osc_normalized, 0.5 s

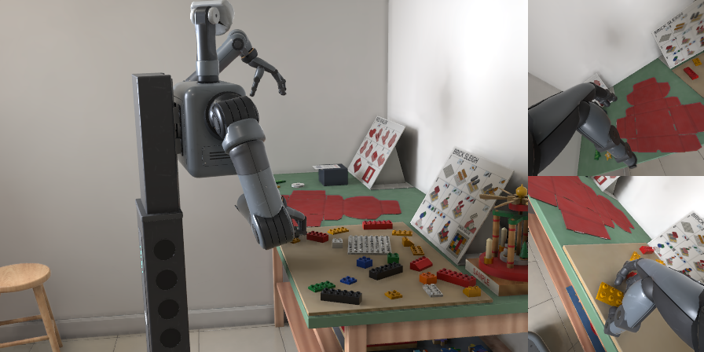R 304 58 8, 4 1 -100, 95 32 4, 26, tips 17 18 107, 27 76 109, 6 44 75, -13 40 67. L 362 486 447, 0 0 -100, -100 0 0, 96, tips 17 13 122, 29 -106 123, 6 -107 125, -18 -107 121. Base. Camera -284 -1769 629, 26 94 -21, 96 -27 -3

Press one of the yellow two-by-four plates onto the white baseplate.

[0.000, 0.001, 0.010, 0.000, 0.000, 0.000, 0.66, -0.007, 0.037, -0.009, -0.010, -0.059, -0.002, 0.000, 0.000, 0.000, 0.000, 0.000, 0.000, 0.000, 0.000, 0.000, 0.000, 0.000, 0.000, -1.00, 0.000, 0.000, 0.000, 0.000, 0.000, 0.000, 0.000, 0.000, 0.000, 0.000, 0.000, 0.000, 0.000, 0.000, 0.000]
